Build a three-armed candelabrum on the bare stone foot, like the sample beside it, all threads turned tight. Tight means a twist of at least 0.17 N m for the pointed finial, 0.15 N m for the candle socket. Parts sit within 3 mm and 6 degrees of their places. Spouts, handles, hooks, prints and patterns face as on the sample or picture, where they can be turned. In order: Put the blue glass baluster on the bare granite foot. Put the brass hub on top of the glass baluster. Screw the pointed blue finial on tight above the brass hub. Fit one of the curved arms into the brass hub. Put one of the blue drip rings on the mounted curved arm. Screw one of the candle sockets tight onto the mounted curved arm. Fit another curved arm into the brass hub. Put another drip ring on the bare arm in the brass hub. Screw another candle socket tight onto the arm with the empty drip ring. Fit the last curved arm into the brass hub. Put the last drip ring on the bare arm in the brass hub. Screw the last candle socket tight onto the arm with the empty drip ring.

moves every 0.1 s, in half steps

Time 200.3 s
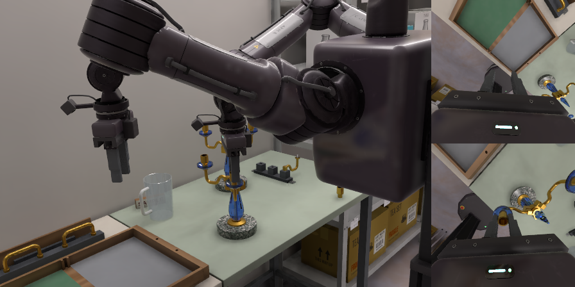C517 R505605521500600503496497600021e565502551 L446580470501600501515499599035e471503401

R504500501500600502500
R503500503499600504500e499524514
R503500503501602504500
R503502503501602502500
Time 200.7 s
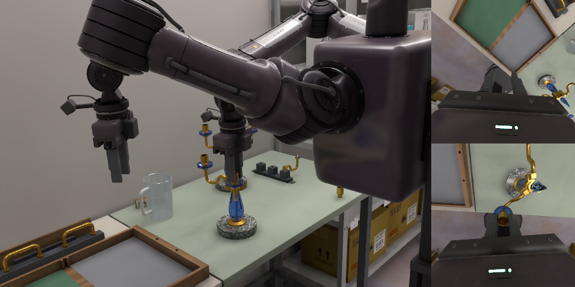C517 R505605521500600503568498574021e565508555 L446580470501600501515499599035e471503401

R503502503501600502500e495520505
R503502503501600502500e496504499
R503502503501600502500e497500497
R503502503501600502500e495500495
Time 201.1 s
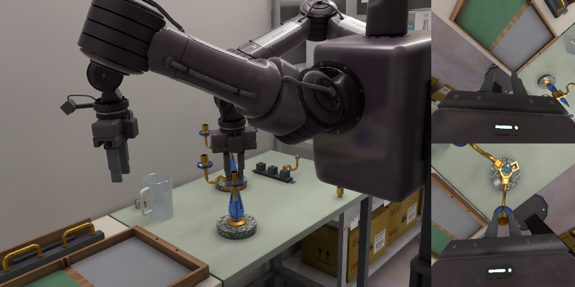C517 R505605521500600503600500505021e565510556 L446580470501600501515499599035e471503401

R505502503501600502500e497500497
R505502503501598502500e497498497
R503502503500578502500
R505502503500552500500
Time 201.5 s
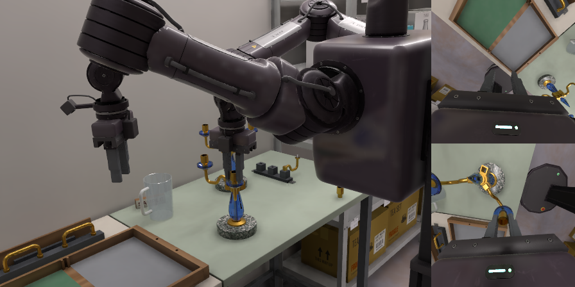C517 R505605521499600503583502445021e565510556 L446580470501600501515499599035e471503401

R508502502500538498500e496498493
R510504502500536498500e495486486
R510504502500528498500e494492490
R504498499500490500500e496506499
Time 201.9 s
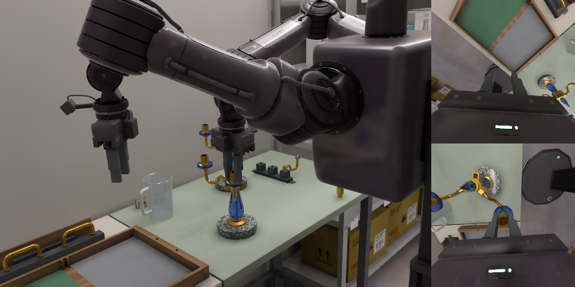C517 R505605521499600503571503430021e565509555 L446580470501600501515499599035e471503401

L504500501
hold
hold
hold
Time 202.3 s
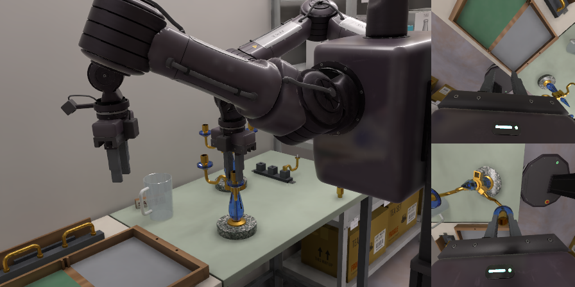C517 R505605521500600502575502434021e565510556 L446580470501600500515499599035e471503401

R500498500501504502490
R500500500501510502500
R502500500500520502500
R504498501500530502500
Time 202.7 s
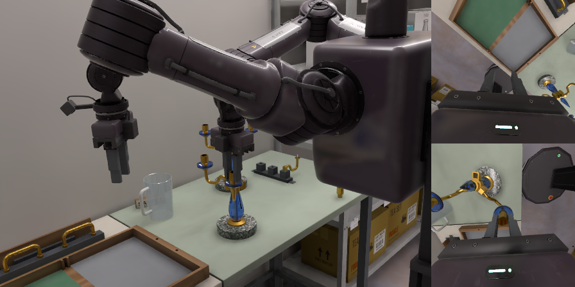C517 R504605521498600503570503428021e565510556 L445580470501600501515499599035e471503401

R508500500500534500500e495498495
R508500500500534498500e495488488
R508500500500524498500e496490491
hold
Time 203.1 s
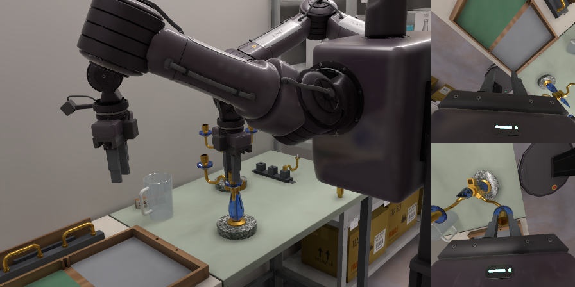C517 R504605521498600503554503416021e565509555 L445580470501600500515499599035e471503401

hold
R504498501500500500500
hold
hold
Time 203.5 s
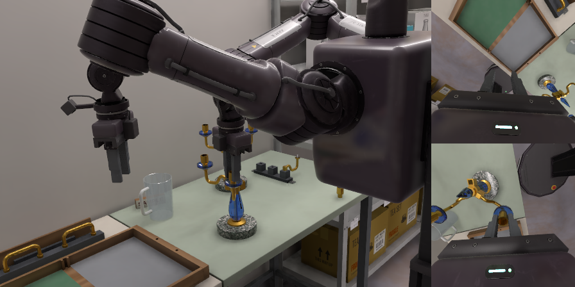C517 R504605521499600502554503416021e565509555 L446580470501600501515499599035e471503401

hold
R502498500500500500500
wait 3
R502498499500500502514
hold
hold
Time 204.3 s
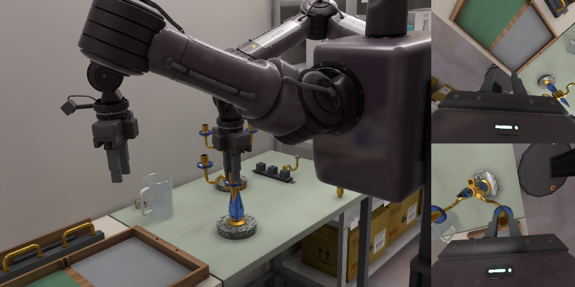C517 R504605521499600502555502416021e565509555 L446580470501600500515499599035e471503401

hold
hold
R504500501
hold
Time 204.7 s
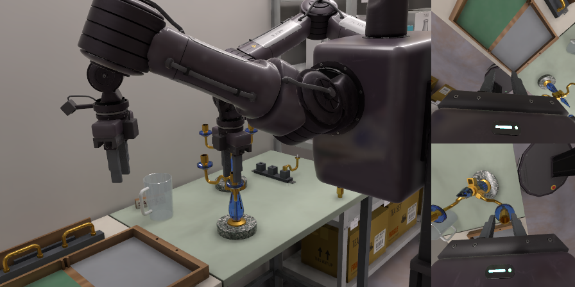C517 R504605521499600502555502416035e565509555 L446580470501600500515499599035e471503401

R506488500502504500500
R509468498502506499500
R510456500
R509454506e516470496
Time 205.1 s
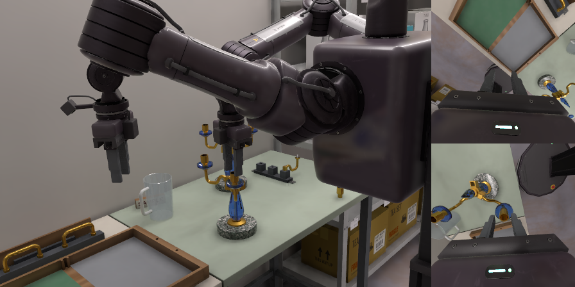C517 R505600521499600503552503415035e567506555 L446580470501600500515499599035e471503401

R517468529500498500500e529464501
R528486561500496502500e543474519
R538498588498496501500e556490539
R546504606498494501500e563500545
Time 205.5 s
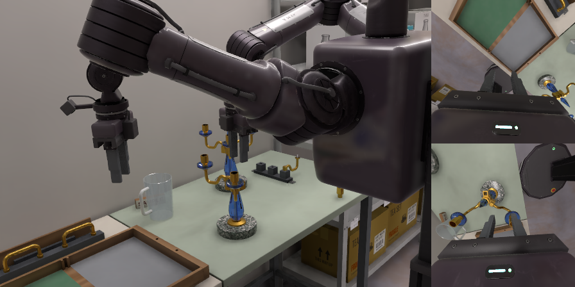C517 R510595534498600502554503416035e577500559 L446580470501600501515499599035e471503401

R548512611498494501500e563514545
R549522609500494500500e560522542
R547530609500494500500
R547534609500492500500
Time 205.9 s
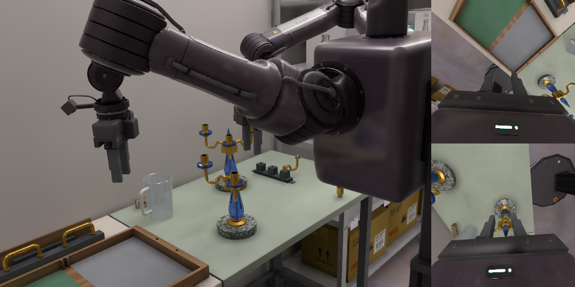C517 R520600559498600500558502419035e591504569 L446580470501600500515499599035e471503401

R547536609500494502500
R547536609500494502500
R547536609500494502500e535544525
R547536609500494500500e531548524
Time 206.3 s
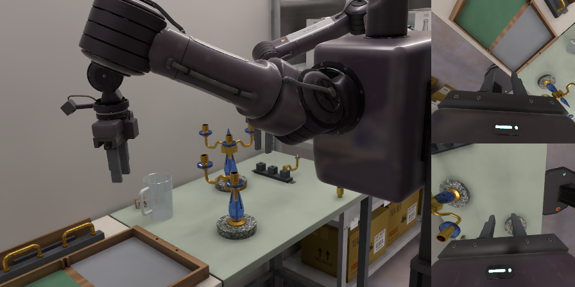C517 R530608583497600499562501422035e602511575 L446580470501600501515499599035e471503401

R547536609500494500500e520548519
R546536606500494502500e513542514
R546538606500492502500e503544511
R546538606500492502500e492542508
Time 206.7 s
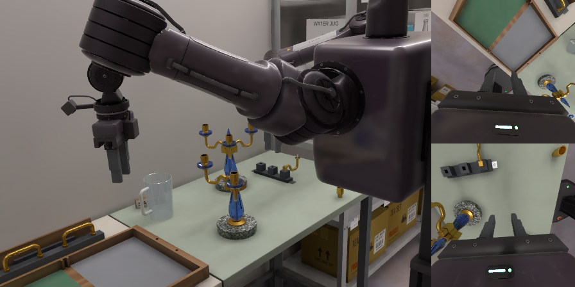C517 R540617608496600498566501425035e606521578 L446580470501600500515499599035e471503401

R543544599501494502500e478550507
R539552590502494500500e470562505
R533554574500494500500
R525550558500496502500
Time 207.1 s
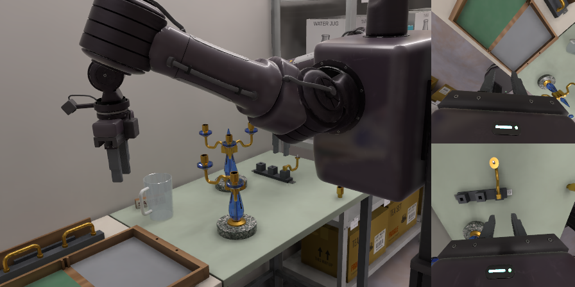C517 R548627627496600497569501428035e601532579 L446580471501600500515499599035e471503401

R515538539501496502500
R510524525e465538493
R507512512e475530492
hold
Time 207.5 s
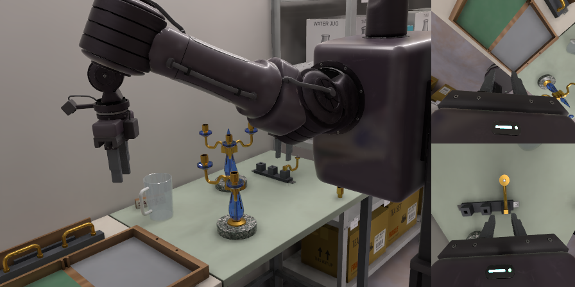C517 R551635635495600497571501430035e595539578 L446580471501600500515499599035e471503401

hold
R503498497
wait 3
R501498494
R502498492
